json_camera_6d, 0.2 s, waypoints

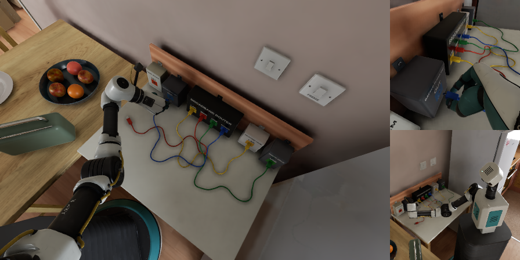R -131 -127 848, 28 -10 96, 82 54 -18, 5, tips 16 30 124, 16 57 126, 7 44 66, -10 42 58, -21 41 53. Base. Camera 787, 7 -41 -91
{"arm": {"position": [-0.131, -0.127, 0.848], "rotation": [0.501, -0.834, -0.231, 0.820, 0.543, -0.179], "gripper": 0.005, "thumb": [0.016, 0.030, 0.124], "index": [0.016, 0.057, 0.126], "middle": [0.007, 0.044, 0.066], "ring": [-0.010, 0.042, 0.058], "little": [-0.021, 0.041, 0.053]}, "base": [0.000, 0.000, 0.000]}

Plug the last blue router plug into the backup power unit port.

{"arm": {"position": [-0.129, -0.130, 0.850], "rotation": [0.501, -0.834, -0.231, 0.820, 0.543, -0.180], "gripper": 0.000, "thumb": [0.016, 0.037, 0.123], "index": [0.017, 0.050, 0.124], "middle": [0.007, 0.044, 0.066], "ring": [-0.010, 0.042, 0.058], "little": [-0.021, 0.041, 0.053]}, "base": [0.000, 0.000, 0.000]}
